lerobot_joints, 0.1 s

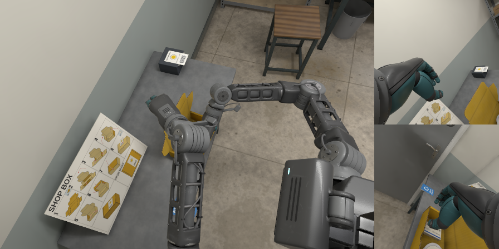R joints 33 66 -30 105 111 -71 -59, 481 -269 947, 7 20 -98, 15 97 21, 48, tips 15 16 124, 21 79 126, 4 79 125, -12 78 122. L joints 104 0 -72 73 58 -63 43, 596 -204 1267, 36 -25 -90, -73 52 -44, 22, tips 15 -28 124, 21 -65 125, 4 -65 125, -12 -65 121. Torso joints 299. Base. Camera 338 132 1973, 22 -40 -89, -94 -34 -8
{"right_j1.pos": 32.8, "right_j2.pos": 65.5, "right_j3.pos": -29.5, "right_j4.pos": 105.0, "right_j5.pos": 111.3, "right_j6.pos": -70.9, "right_j7.pos": -59.0, "right_grip.pos": 50, "right_thumb_x.pos": 15.1, "right_thumb_y.pos": 15.6, "right_thumb_z.pos": 124.3, "right_index_x.pos": 20.5, "right_index_y.pos": 78.5, "right_index_z.pos": 125.6, "right_middle_x.pos": 4.1, "right_middle_y.pos": 79.2, "right_middle_z.pos": 125.0, "right_ring_x.pos": -12.4, "right_ring_y.pos": 77.9, "right_ring_z.pos": 121.7, "left_j1.pos": 104.4, "left_j2.pos": 0.4, "left_j3.pos": -71.6, "left_j4.pos": 72.8, "left_j5.pos": 57.6, "left_j6.pos": -62.7, "left_j7.pos": 43.4, "left_grip.pos": 23, "left_thumb_x.pos": 15.0, "left_thumb_y.pos": -28.1, "left_thumb_z.pos": 124.4, "left_index_x.pos": 20.6, "left_index_y.pos": -65.1, "left_index_z.pos": 125.1, "left_middle_x.pos": 4.4, "left_middle_y.pos": -64.8, "left_middle_z.pos": 125.2, "left_ring_x.pos": -12.1, "left_ring_y.pos": -65.4, "left_ring_z.pos": 121.3, "t1.pos": 298.6, "forward.pos": 0.0, "left.pos": 0.0, "turn_left.pos": 0.0}

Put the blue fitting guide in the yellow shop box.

{"right_j1.pos": 34.6, "right_j2.pos": 62.9, "right_j3.pos": -32.6, "right_j4.pos": 112.2, "right_j5.pos": 98.5, "right_j6.pos": -60.0, "right_j7.pos": -42.7, "right_grip.pos": 41, "right_thumb_x.pos": 15.0, "right_thumb_y.pos": 20.0, "right_thumb_z.pos": 124.3, "right_index_x.pos": 20.5, "right_index_y.pos": 73.3, "right_index_z.pos": 125.6, "right_middle_x.pos": 4.1, "right_middle_y.pos": 74.2, "right_middle_z.pos": 125.0, "right_ring_x.pos": -12.4, "right_ring_y.pos": 73.4, "right_ring_z.pos": 121.7, "left_j1.pos": 104.4, "left_j2.pos": 0.4, "left_j3.pos": -71.6, "left_j4.pos": 72.7, "left_j5.pos": 57.6, "left_j6.pos": -62.7, "left_j7.pos": 43.4, "left_grip.pos": 23, "left_thumb_x.pos": 15.1, "left_thumb_y.pos": -28.2, "left_thumb_z.pos": 124.4, "left_index_x.pos": 20.6, "left_index_y.pos": -65.1, "left_index_z.pos": 125.1, "left_middle_x.pos": 4.4, "left_middle_y.pos": -65.3, "left_middle_z.pos": 124.5, "left_ring_x.pos": -12.2, "left_ring_y.pos": -66.0, "left_ring_z.pos": 121.5, "t1.pos": 298.6, "forward.pos": 0.1, "left.pos": -0.1, "turn_left.pos": 0.0}
